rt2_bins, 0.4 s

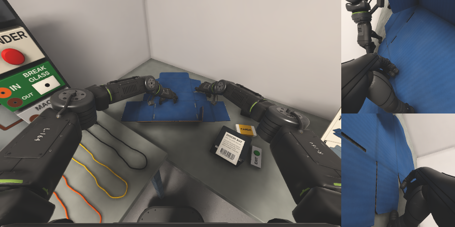R 737 -198 3, 43 -13 -89, 57 80 16, 29, tips 10 11 91, 13 67 92, 5 37 62, -8 34 55, -18 33 50. L 650 15 14, 25 3 -97, -18 98 -2, 67, tips 10 1 104, 15 -78 104, 3 -78 105, -10 -79 102, -24 -80 90. Base. Head 0 50. Camera 124 -1 543, 65 0 -76, 0 -100 0

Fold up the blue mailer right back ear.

0 129 129 137 128 128 128 163 130 128 128 128 128 128 128 128 128 128 128 128 128 128 128 128 128 128 128 128 128 51 128 128 128 128 128 128 128 128 128 128 128 128 128 128 128 128 128 128 128 128
